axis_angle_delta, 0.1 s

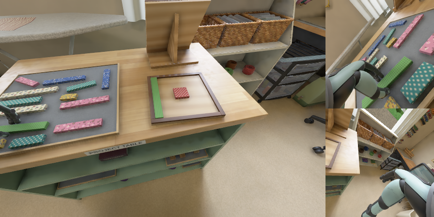R 405 -334 985, -1 10 -99, 82 -56 -7, 81, tips 13 -10 103, 18 89 104, 3 90 105. L 499 417 805, 0 0 -100, -99 -13 0, 27, tips 13 -19 105, 18 -60 105, 3 -59 106. Base. Camera 323 0 1093, 64 0 -77, 0 -100 0

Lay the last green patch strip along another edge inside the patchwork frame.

right position: 0.0 0.0 0.0
left position: 0.0 0.0 -0.3; rotation: 0.36 -0.92 0.17 0.1; gripper: 0.7; thumb: 0.0 -0.6 0.0; index: 0.0 0.5 0.0; middle: 0.0 0.6 0.0
base: 0.0 0.0 0.0
